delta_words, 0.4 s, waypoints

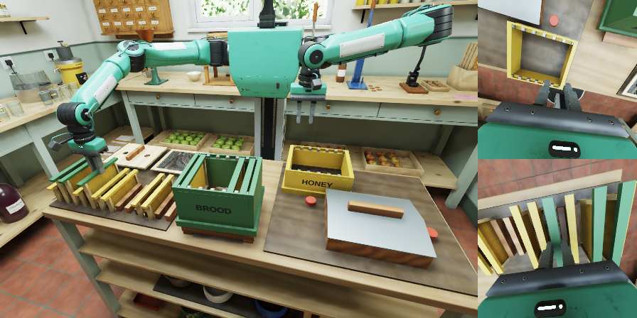R -519 458 701, 0 100 0, -96 0 27, 17. L 217 326 779, 0 100 0, -98 0 20, 30. Camera 587, -2 52 85, 100 4 0

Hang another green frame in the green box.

R right 16 up 87 near 4 tipaway 0 close 17 L right 0 tipaway 0
